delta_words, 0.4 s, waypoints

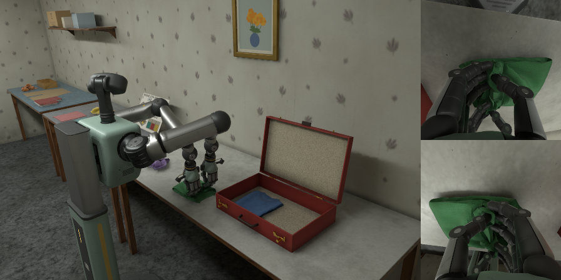R -68 900 1661, -14 99 8, 64 15 -76, 3, tips 0 -7 143, 23 4 145, 0 13 147, -23 4 145. L -152 899 1585, -5 99 15, -64 -15 75, 4, tips 0 9 143, 23 -7 145, 0 -13 147, -23 -6 145. Base. Camera 949, -2 36 93, 100 6 0

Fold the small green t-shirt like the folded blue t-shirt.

R right 1 down 1 near 2 tipnear 1 tipright 1 open 1t500494500i500510501m500501498r500510501 L right 2 down 1 near 2 tipnear 1 tipright 1 open 1t500505500i500492501m500498499r500491501 B500500500
